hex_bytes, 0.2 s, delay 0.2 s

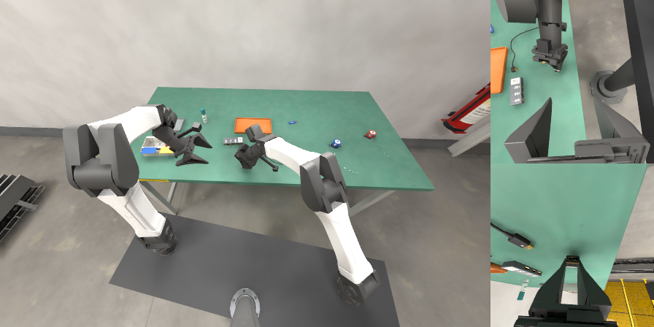R 1 669 453, -55 80 24, -39 0 -92, 21. L -150 515 405, 59 81 -3, -7 2 -100, 75. Camera 1495, 0 82 57, 100 0 0

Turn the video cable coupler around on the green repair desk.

8418048467FB809805DA18047F18127FF800809000
